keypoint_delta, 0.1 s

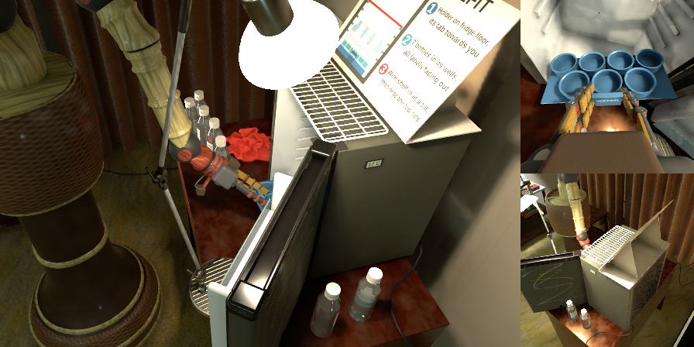R 45 873 814, 75 66 0, 27 -30 -92, 54. Base. Camera 1780, 3 69 72, 100 -5 0

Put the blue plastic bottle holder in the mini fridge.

R545510513504495488497502511
